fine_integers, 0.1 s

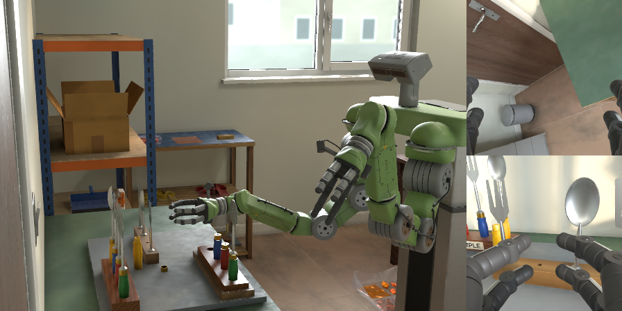R 743 -213 129, 98 22 0, 22 -98 0, 24, tips 18 -20 147, 18 20 147, -18 20 147, -18 -20 147. L 543 468 352, 66 33 -68, -29 -72 -63, 126, tips 18 74 147, 18 -74 147, -18 -74 147, -18 74 147. Base. Camera 1104 1589 745, -29 -93 -22, -96 29 1
74340,-21264,12943,-21115,-2345,-21057,2432,1826,-2031,14703,1842,2001,14682,-1842,1955,14658,-1842,-1997,14657,54269,46835,35206,-23714,6853,-7958,12610,1842,7400,14657,1842,-7407,14654,-1842,-7407,14654,-1842,7408,14653,0,0,0

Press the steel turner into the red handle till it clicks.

76439,-26078,11355,-21030,-2524,-20950,2383,1827,-2029,14707,1842,1969,14694,-1842,1987,14668,-1842,-1989,14694,54273,46830,35201,-23707,6847,-7956,12610,1842,7402,14656,1842,-7410,14652,-1842,-7410,14652,-1842,7410,14652,7,5,0
